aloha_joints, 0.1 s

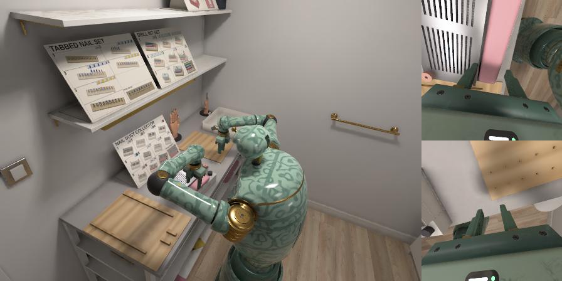R joints 136 81 -122 121 129 -107 77, 417 -391 108, 0 0 -100, -8 -100 0, 37. L joints 119 11 -99 107 131 -96 25, 416 -14 123, 1 0 -100, -99 14 -1, 60. Torso joints 219. Base. Camera 12 754 971, 33 -77 -55, -90 -43 7
[2.071, 0.194, -1.722, 1.876, 2.290, -1.682, 0.442, 0.55, 2.382, 1.420, -2.123, 2.115, 2.246, -1.869, 1.343, 0.33, 0.219, 0.000, 0.000, 0.000]

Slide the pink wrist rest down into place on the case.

[2.094, 0.358, -1.726, 2.000, 2.303, -1.700, 0.409, 0.55, 2.382, 1.421, -2.123, 2.115, 2.245, -1.869, 1.343, 0.33, 0.219, 0.000, 0.000, 0.000]
